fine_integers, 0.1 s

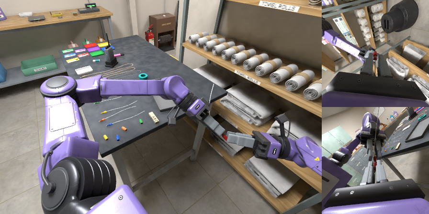R 481 140 138, -54 84 -2, 73 46 -51, 11. L 463 182 149, 21 -86 -47, 43 51 -75, 18. Camera 105 62 557, 49 55 -68, 75 -66 0
48095,13977,13822,-11122,-11538,-3605,1103,46330,18158,14924,3876,23564,-13256,1783

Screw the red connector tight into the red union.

48094,13975,13820,-11140,-11519,-3608,518,46329,18147,14924,2833,24072,-13569,1783
